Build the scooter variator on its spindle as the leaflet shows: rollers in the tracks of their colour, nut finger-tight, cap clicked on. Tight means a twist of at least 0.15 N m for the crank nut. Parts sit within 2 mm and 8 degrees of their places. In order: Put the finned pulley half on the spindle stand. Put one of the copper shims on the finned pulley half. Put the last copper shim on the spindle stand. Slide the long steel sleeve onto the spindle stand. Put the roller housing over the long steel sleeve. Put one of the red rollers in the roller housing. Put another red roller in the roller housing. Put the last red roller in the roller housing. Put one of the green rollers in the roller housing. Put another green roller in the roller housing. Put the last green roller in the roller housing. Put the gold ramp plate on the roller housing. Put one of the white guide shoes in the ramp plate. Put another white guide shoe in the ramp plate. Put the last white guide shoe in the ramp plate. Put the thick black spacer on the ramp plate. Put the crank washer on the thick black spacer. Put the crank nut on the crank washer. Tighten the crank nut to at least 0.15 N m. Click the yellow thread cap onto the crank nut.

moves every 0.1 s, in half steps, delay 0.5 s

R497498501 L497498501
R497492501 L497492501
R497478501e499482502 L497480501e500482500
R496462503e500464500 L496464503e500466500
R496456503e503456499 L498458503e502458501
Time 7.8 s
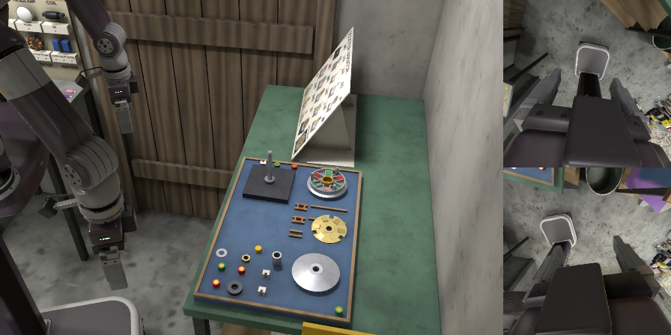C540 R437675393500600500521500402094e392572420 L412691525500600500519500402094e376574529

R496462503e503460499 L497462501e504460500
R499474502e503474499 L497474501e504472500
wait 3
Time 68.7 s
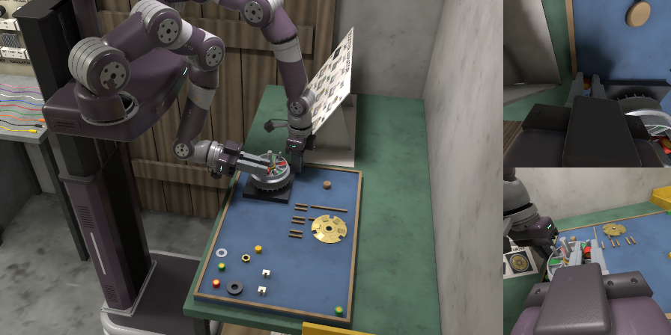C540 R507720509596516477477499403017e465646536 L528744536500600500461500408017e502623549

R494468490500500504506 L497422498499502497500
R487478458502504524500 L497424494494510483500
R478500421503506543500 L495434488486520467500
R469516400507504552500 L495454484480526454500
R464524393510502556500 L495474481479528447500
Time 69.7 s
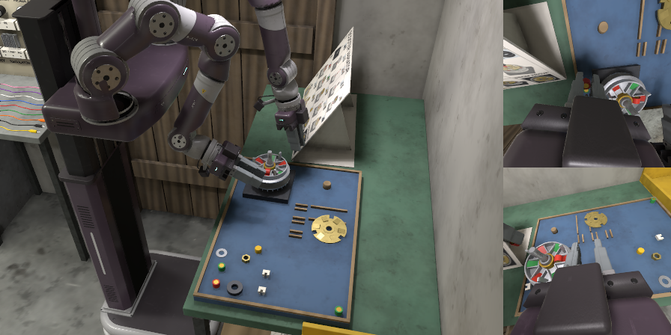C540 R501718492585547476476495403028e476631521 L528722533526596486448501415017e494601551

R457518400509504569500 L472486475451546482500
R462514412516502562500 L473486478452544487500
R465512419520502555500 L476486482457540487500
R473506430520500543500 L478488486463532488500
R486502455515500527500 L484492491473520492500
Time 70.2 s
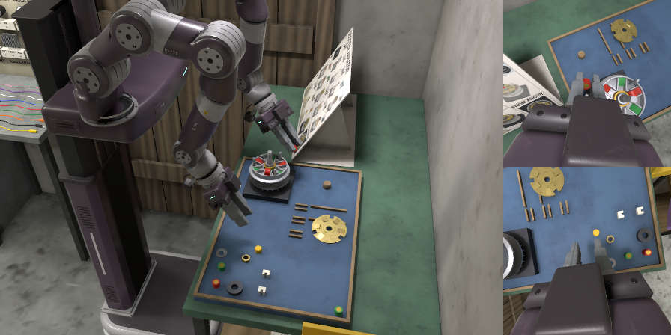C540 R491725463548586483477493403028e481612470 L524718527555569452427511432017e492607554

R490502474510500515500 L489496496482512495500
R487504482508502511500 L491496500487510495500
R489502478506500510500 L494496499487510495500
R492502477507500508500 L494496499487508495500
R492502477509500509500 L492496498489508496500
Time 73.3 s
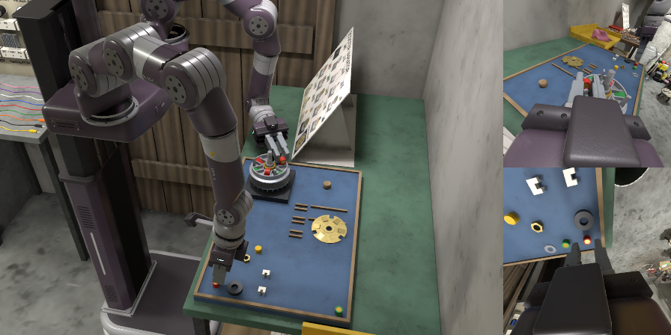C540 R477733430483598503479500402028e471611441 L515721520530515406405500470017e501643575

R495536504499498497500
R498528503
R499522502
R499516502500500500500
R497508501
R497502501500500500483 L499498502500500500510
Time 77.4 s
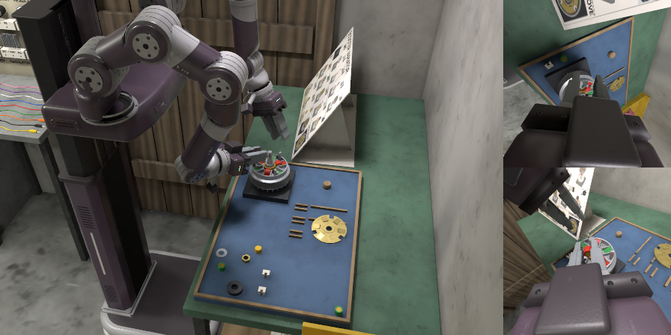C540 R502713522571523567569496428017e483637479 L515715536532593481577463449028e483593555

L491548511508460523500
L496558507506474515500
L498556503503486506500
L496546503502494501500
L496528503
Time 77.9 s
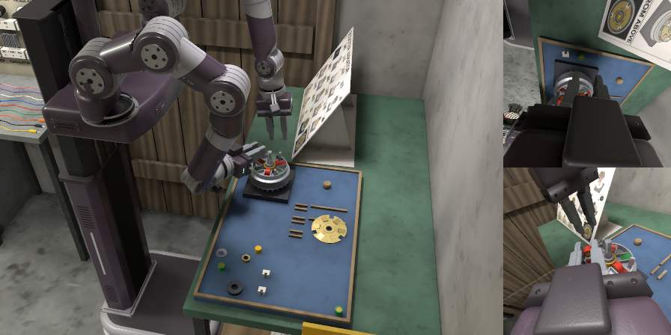C540 R502715525567517572573498432017e483640479 L514718539510599494599490489028e487595555

L497512501
hold
hold
R499500502
R500508500
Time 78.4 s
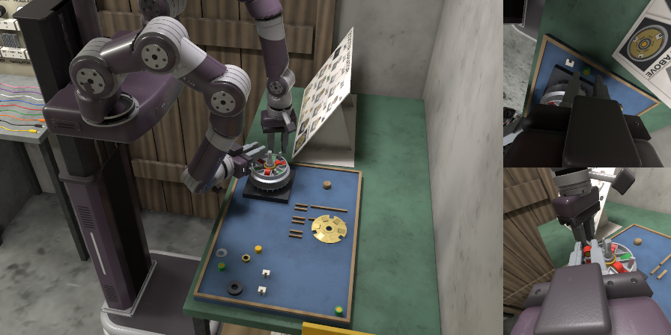C540 R502715525567518572573498432017e483640479 L513733541497600500599503512028e494609552

R500516500
R498518499498502499500
R498514499
R497512501
R499508502
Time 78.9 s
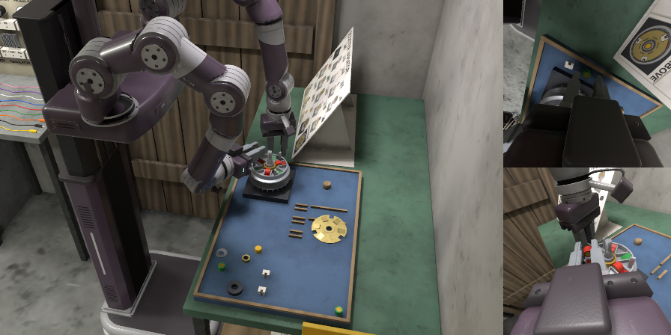C540 R502715525567517572573498432017e483641479 L513734541498600500599502512028e495610551

R499504502
hold
hold
hold
L497516501501500498500
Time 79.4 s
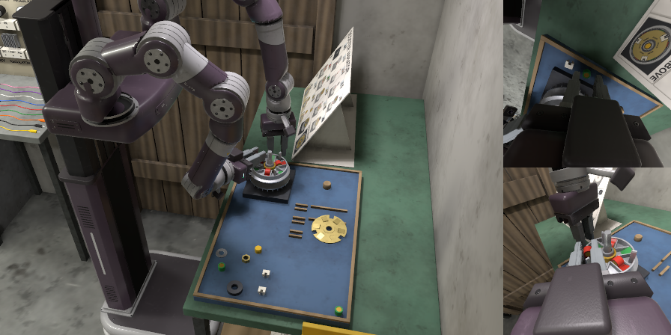C540 R502720525568518571573498431017e482645480 L513734541498600500599502512028e495610551

L497532501
L497534501499500497500
L497526501
L499522502
L497518501
hold
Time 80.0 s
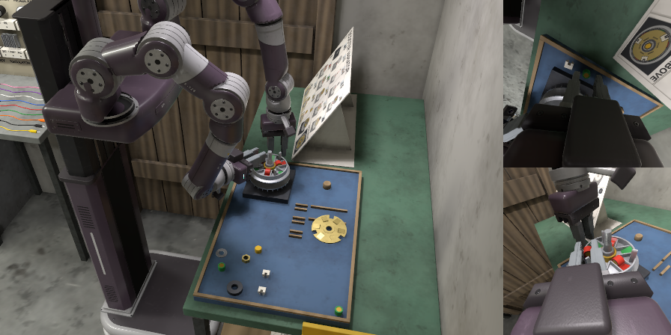C540 R502720525568518571573498431017e482645480 L513736541498600500599502512028e495611551

L500502500501500498484
hold
L497498501
hold
L499498502500500500493
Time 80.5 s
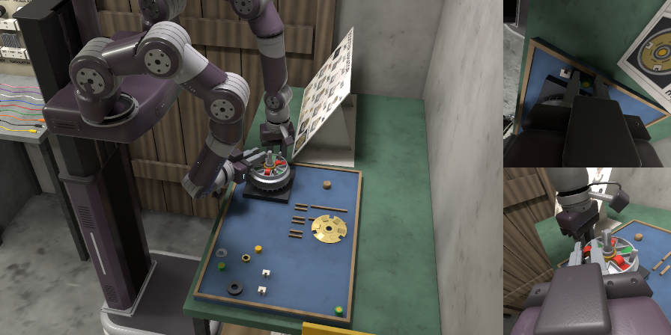C540 R502720525568518571573498431017e482645480 L512744541499600500599501512028e496619550

Re502500501 Le514498496
hold
hold
L497500501
R497498501500500500510
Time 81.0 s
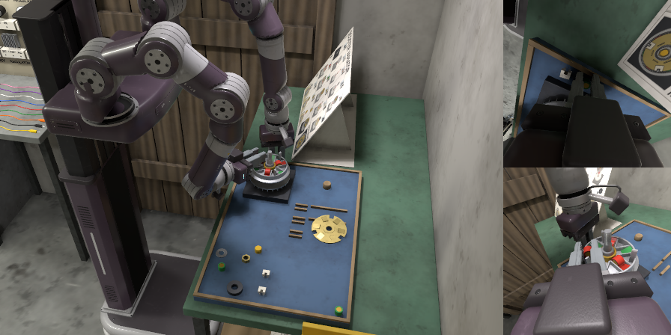C540 R502720525568518571573498431017e482645480 L512744541500600500599500512017e496619550

R497498501500500500505 L497482501
L497460501
R497484501 L498436499497504496500
R496464500 L497418498495510493500
R497446485489506503500 L497422494492526482500
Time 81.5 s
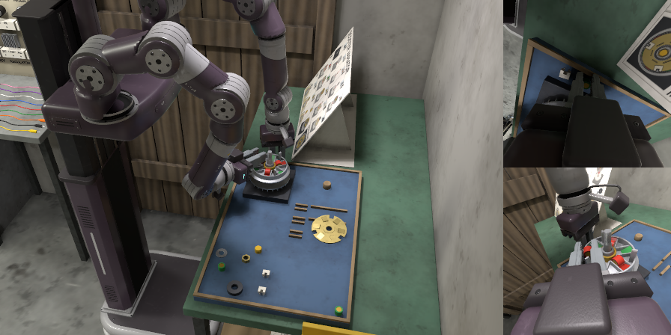C540 R502720525568518571573498431017e482645480 L513744541500600500599500512017e498618549

R499438461476516507500 L496438486488542468500
R501450432458530513500 L496458482488552459500
R500472402440542521500 L498474478490556453500
R496486383429546529500 L499484481492556449500
R493490377428548535500 L497486480493554448500
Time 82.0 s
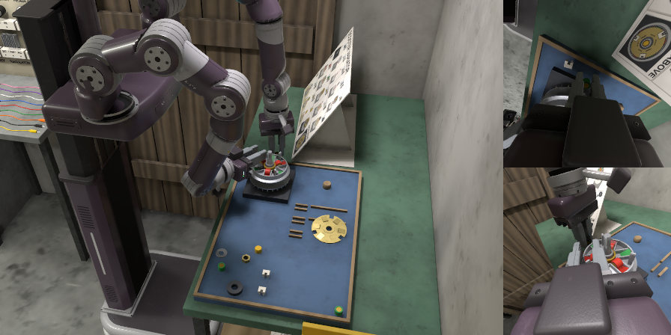C540 R502717525568518571573498431022e483642480 L513731541503600498600497509017e495606551

R489490380439544544500 L496488482498550446500
R485488384455538555500 L496488482502548444500
R479488390475530566500 L495490484513542443500
R476488400493526570500 L494490485525534443500
R478486424501518556500 L494492490525524455500
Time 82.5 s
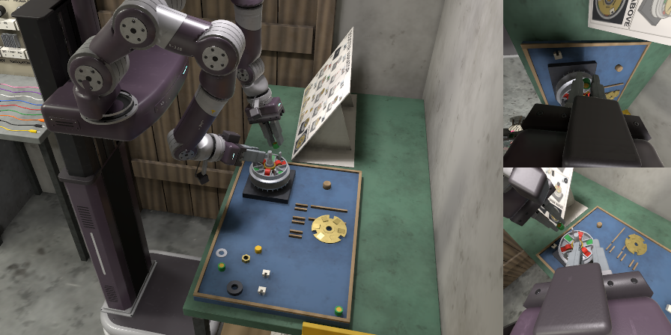C540 R501706504577553534553475419022e480612480 L512721536535591479585460466017e486599552

R486488455504510534500 L496494495517512473500
R493492476503508520500 L497496501513506484500
R496496482502506517500 L499498502511504485500
R495496481502504517500 L498498499510504487500
R493494480503504515500 L497496498510504487500
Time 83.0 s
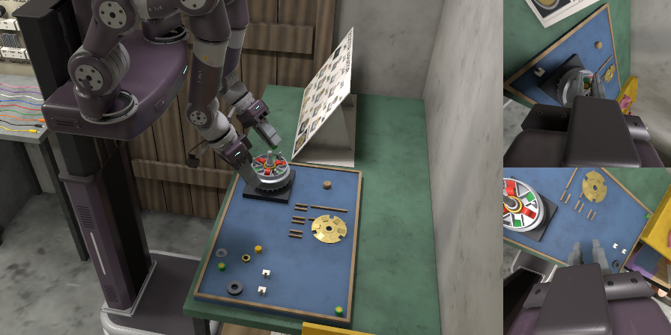C540 R497704474542590492544472415022e471583479 L511718532563569464535433434017e481609547

R496492482504506514500 L497496498510506487500
R498492483504504514500 L498496499511506488500
R490496476505504516500e503500490 L497494498518506480500e532540417
R487496470504506521500 L496492495531512465500
R491496472505506519500 L493490492544516449500
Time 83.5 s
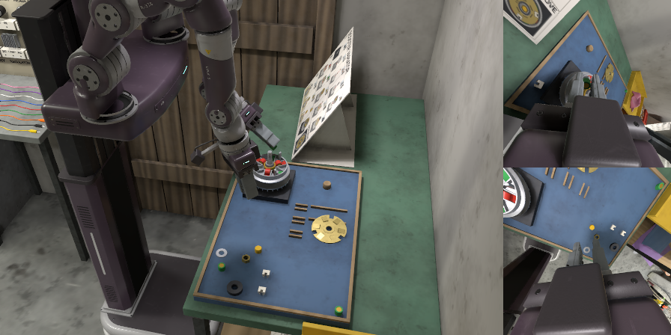C540 R494702465518598494543486411022e468578473 L511717531573560468516438423017e476615540

L491486491547514444500
L490484492546510446500
L491486495546508450500
L493496496539504460500
L495512497524502474500
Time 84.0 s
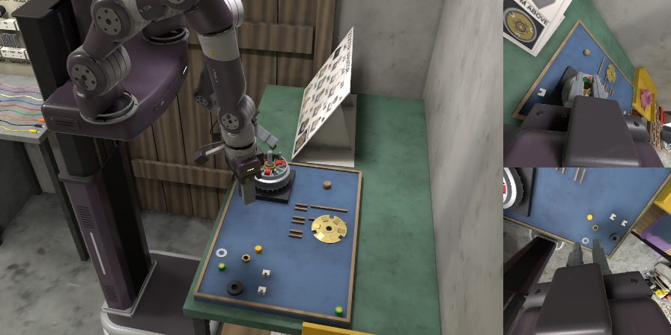C540 R493701459505600498540496409022e468578469 L511716530581552471501450414017e478621529

L497518498511500488500
L497510501505500496500
hold
hold
hold
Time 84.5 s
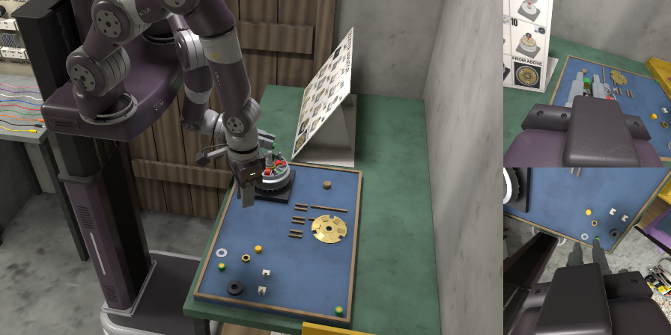C540 R492700458501600499539499408022e469579468 L510713527595520478478494403017e464637518

hold
hold
R498498503
hold
hold
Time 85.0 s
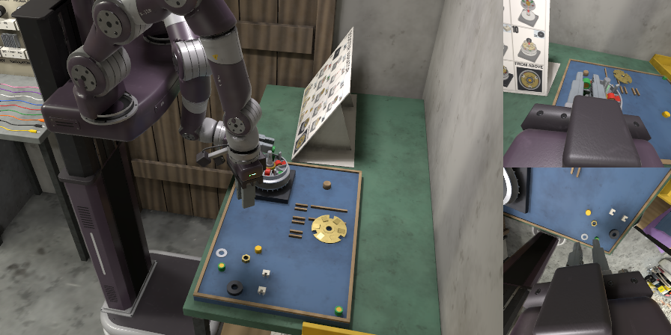C540 R492701458501600499539499408022e469579468 L509716527596516478478501402017e462642518

Re491504504 L499508502
L501516503
L501516503
L501512503
L499512502
L499510502
hold
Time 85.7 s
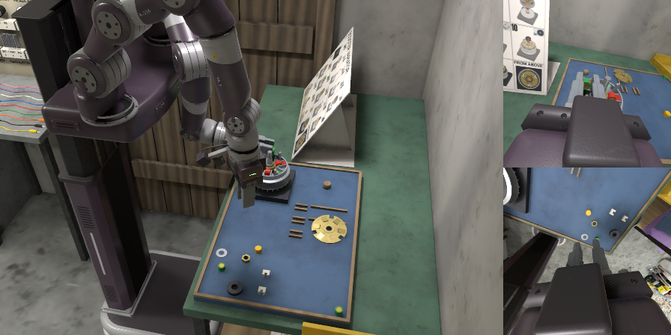C540 R492701458501600499539499408022e468579468 L509717527596516478478501402017e462643518

hold
hold
L498500503500498500510
L498500503500498500505
hold
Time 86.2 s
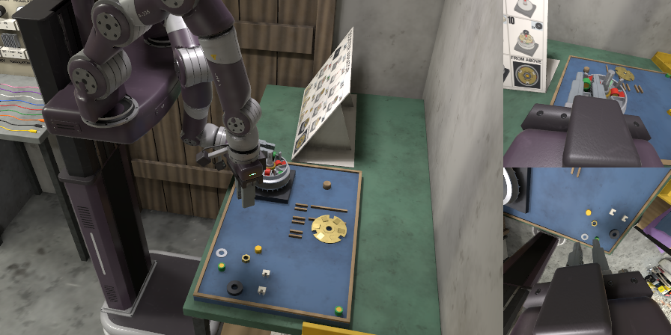C540 R492701458501600499539499408022e467579468 L510721527596516478478501402017e462646519

L497498501
hold
Le510504487
Le514510478
Le515510477
Le514514476
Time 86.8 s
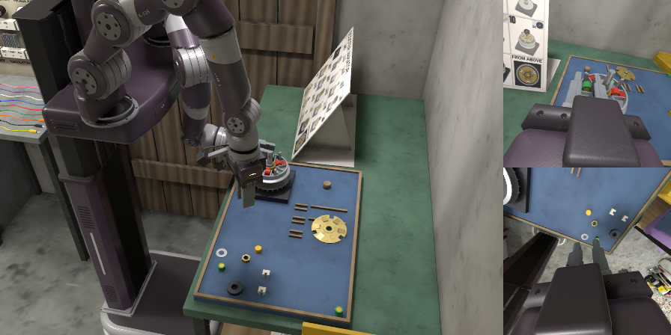C540 R492701458501600499539499408022e467579468 L510721527596516479479501402022e462646518

Re501500498 L498498503e520518461
Le524520454
Le515516474
L498498503498500499500
R495496497 L498490503
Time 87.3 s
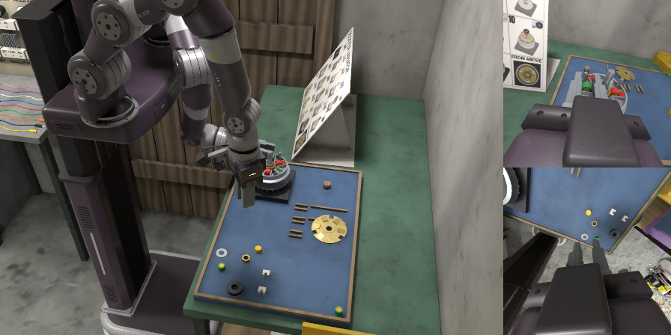C540 R492701458501600499539499408022e467579468 L510721527596516479479501402022e462647517

R487494482 L497472505
R478492458e494498485 L499450502499500502500e512462479
R466490430e473496453 L501430494498502503500
R457490409502500501500 L505420480491504511500
R453486400 L511428451481510526500
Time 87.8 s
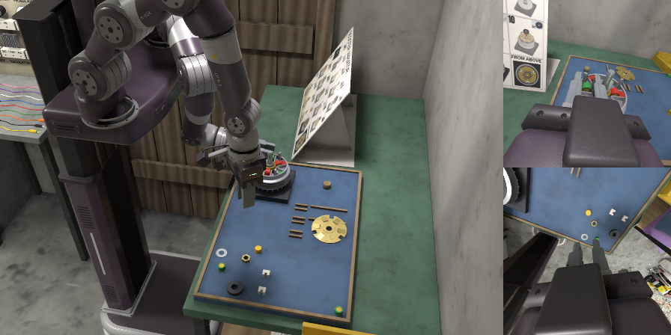C540 R492701458501600499539499408022e468579468 L510721526596516479478500402022e464649512

R451484399 L519450426469514542506
R451484399 L520476403462516559500
R452486402 L516496390463516571500
R452486405 L507504385465514575500
R459488413 L495504385473512577500
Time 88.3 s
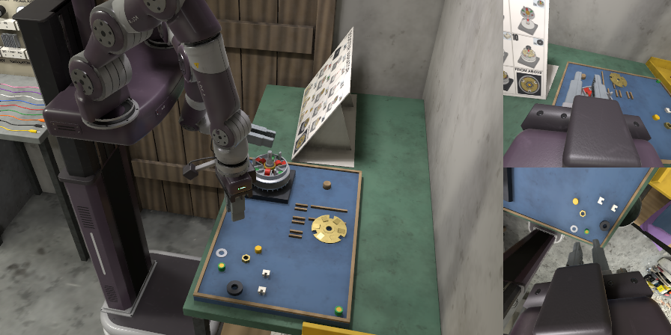C540 R486699443500600500539500408022e462578459 L510707524595521477477497403022e467634509

R469490437 L482504389483508580500
R479494463 L471504397498500577500
R491494483 L459504406518490570500
L443502409534484562500
R499498502500500500500 L431502411545480555500
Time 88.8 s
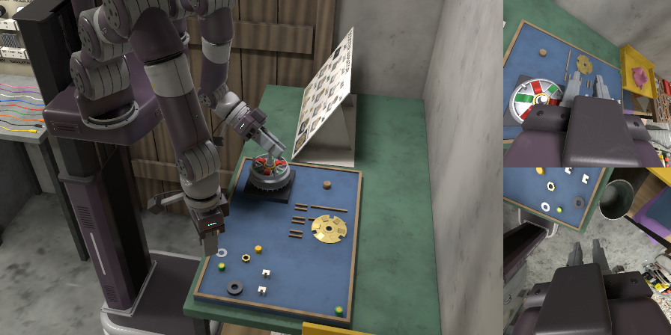C540 R472695414501600501539500408022e448580442 L514702495565559453482451414028e476597524

L416500412547476547500
L405498412541474534500
L405502420526476524500
L421516433501482510500
L445532451487488499500
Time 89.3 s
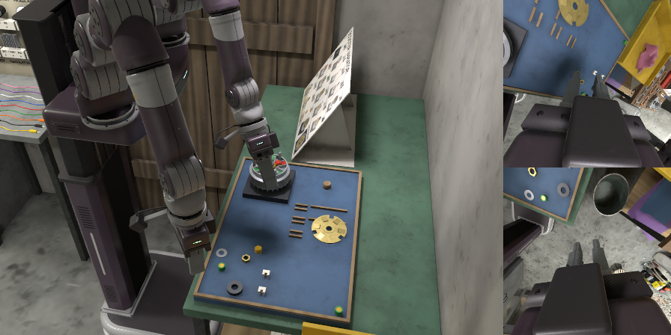C540 R468694406500600500539500408022e446580440 L505705470524590462517458411028e472593524

L472550475488494498500
L490562492
L498566499
L499566502
R496498503 L498566503
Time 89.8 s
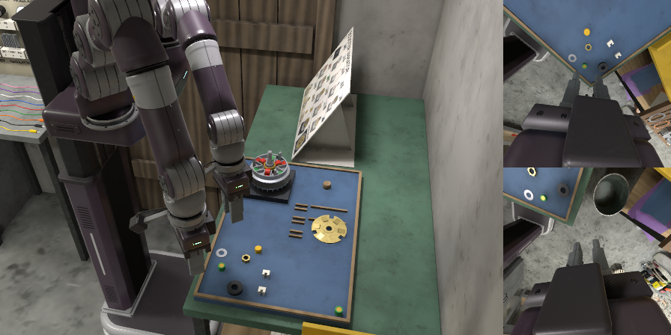C540 R468694406500600500539500408022e446580440 L483707448503600493544492410028e461613510

L496562503496500507500
L495554502491500520500
L493538501488502525500
L496518503492502518500
L499504502
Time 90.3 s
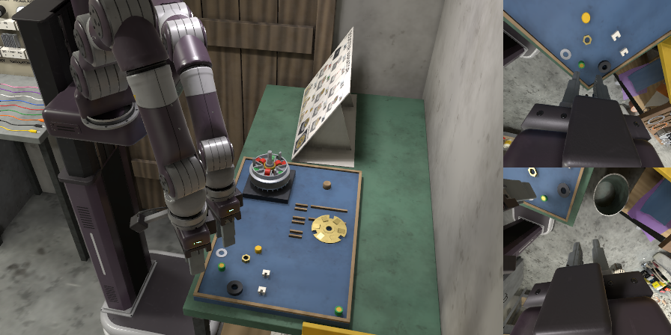C540 R468694406500600500539500408022e446580440 L479722445504599488546488412028e460625507

hold
L496498503498500499500
hold
hold
hold
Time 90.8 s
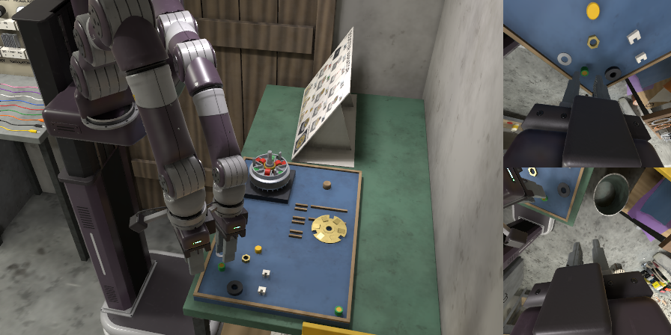C540 R468694406500600500539500408022e446580440 L478735445490598484547490412028e464638508

hold
L500496504
hold
hold
hold
L495516504
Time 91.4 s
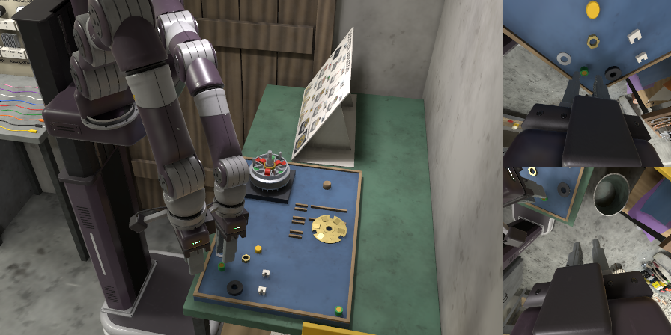C540 R468694406500600500539500408022e446580440 L478735445489598483547490412028e464638508

L495532504
L495536504
L496528503
L498522503
L498516503
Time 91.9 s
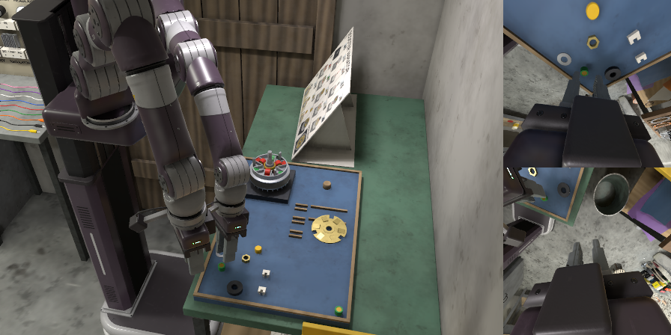C540 R468694406500600500539500408022e446580440 L479735445490598483547489412028e464637508

L498510503
L498502503500502500484
hold
hold
hold
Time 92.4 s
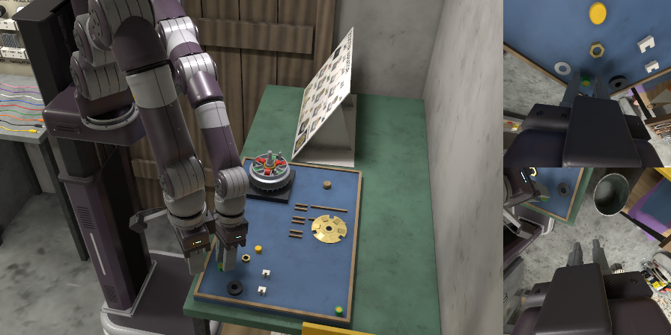C540 R468694406500600500539500408022e446580440 L478743445489598483547490412028e464647509

L498494503500500496492
L503476506505500482500
L507456516513504473500
L508452543519522478500
R501498503500498500506 L513464571519542490500
R518506505498488499500 L518472579500550488500
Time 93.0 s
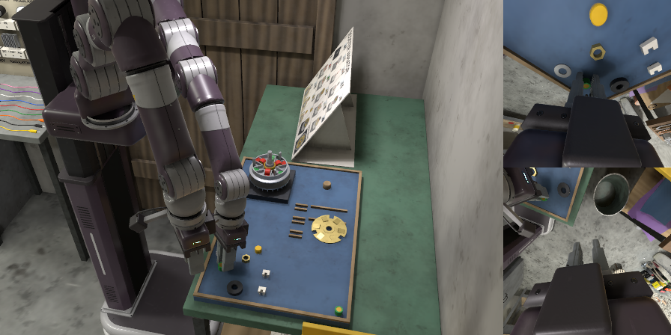C540 R468694406500600500539500408022e446580440 L478744445489598483546490412017e464649509

R535514508497478498500 L519476572477550483500
R537516507497474498500 L513478558474538481500
R533512507498474499500 L510484540482524483500
R529514505498476499500 L502490524486518488500
R530514503497478498500 L504490521486516488500
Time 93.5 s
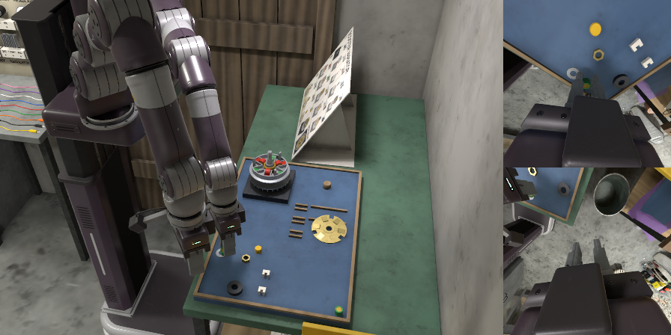C540 R468694406500600500540500408028e446580440 L480736453503600493530493405017e462633507

R531514506497478496500 L509490525487516486500
R533512507497476496500 L509490528488516484500
R552522509497460498500 L513486539482524474500
R583536512494440499500 L518478558474536460500
R600546514491430500500 L524472573469542448500
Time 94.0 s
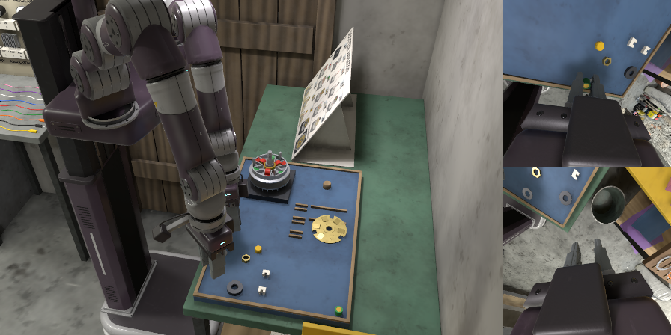C540 R478699407501600499559498419028e453585440 L484732466512596473496473404017e465614511

R604548515489426499500e537536504 L523470577470544447500e524530568
R604548515490424497500 L520470582469546448500
R602550514489426499500 L517468601465554448500
R604548515488426500500 L515464605463552447500
R606546516488426500500 L517462592464542446500
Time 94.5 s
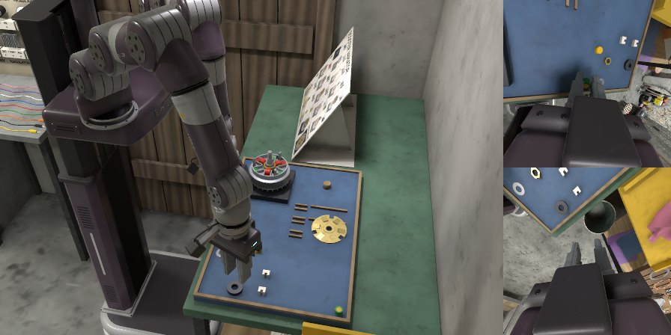C540 R492705409503600496583496444028e461592441 L487728475523585453468461414017e469610514

R604546515487426502500 L518464588465532439500
R599546512486430501500 L519466581466522438500
R573544509489448499500 L512484561474512451500
R541538505494470499500 L505508537486506472500
R515526502497486498500 L500516516493502487500
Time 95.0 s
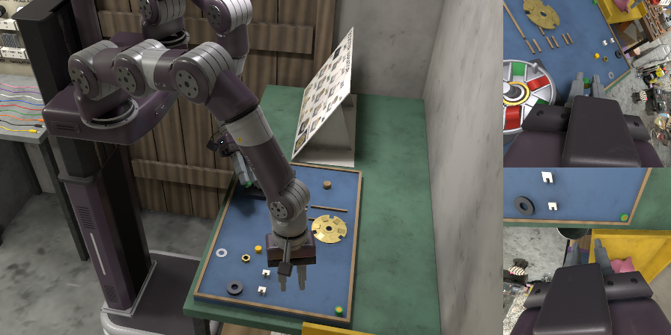C540 R520719412506599491599495511028e477612445 L493719497528554420420467450017e486620536

L500508504498500495500
L499500502
hold
L499500502
L499506502
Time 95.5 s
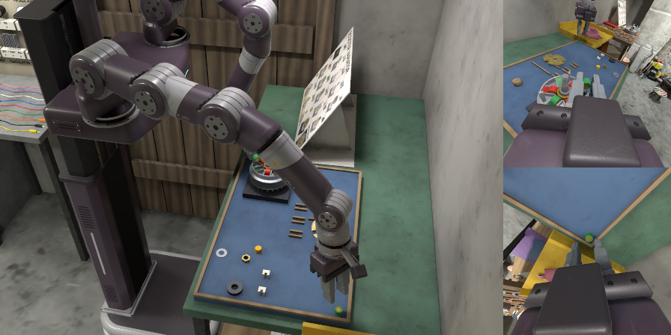C540 R542731414509599486580501560028e484639451 L497714515529519406404498470017e499637564

L498514499
L498518499
L500516500
L499514502499500502500
L499510502
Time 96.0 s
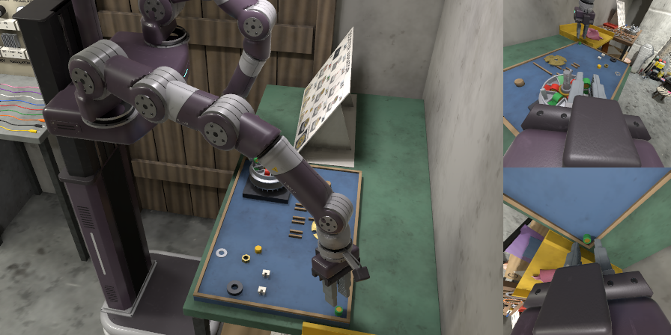C540 R543733414511598486579500562028e484641451 L497715515529518406404500470017e499639566

L498506503
hold
hold
hold
hold
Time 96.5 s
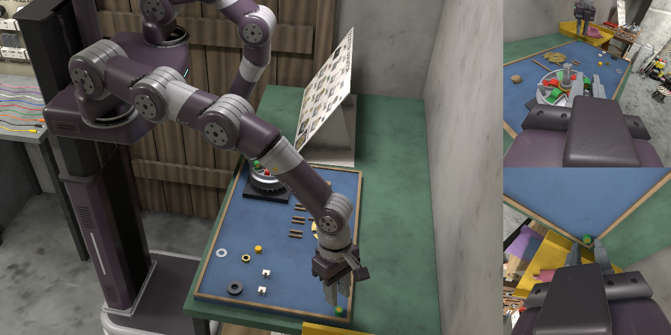C540 R543733414511598486579500562028e484641451 L498720515529517406404499471017e499644565

hold
L498498499
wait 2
R497514501
R496532503
R496534503501500498500
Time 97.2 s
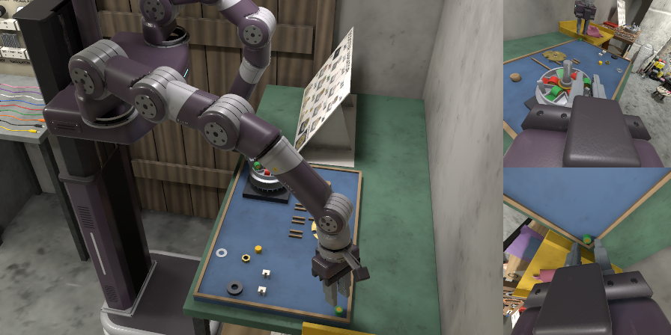C540 R543733414511598486579500562028e484641451 L498721515529517406404499471017e499645566

R497526501
R497520501
R497516501
R498508503
R496502503500500500484e493528505
